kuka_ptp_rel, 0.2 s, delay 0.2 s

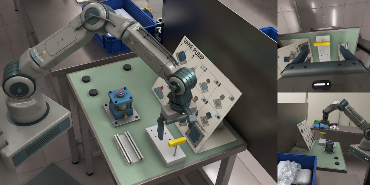R joints 38 49 -50 81 39 69 24, 291 -544 167, 0 1 -100, -89 45 0, 110. Torso joints 509. Base. Camera -439 -954 1047, 60 47 -65, 63 -78 1

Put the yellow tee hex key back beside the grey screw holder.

PTP_REL {A1 -4.03, A2 -5.27, A3 -2.73, A4 4.96, A5 -2.93, A6 0.08, A7 0.29}
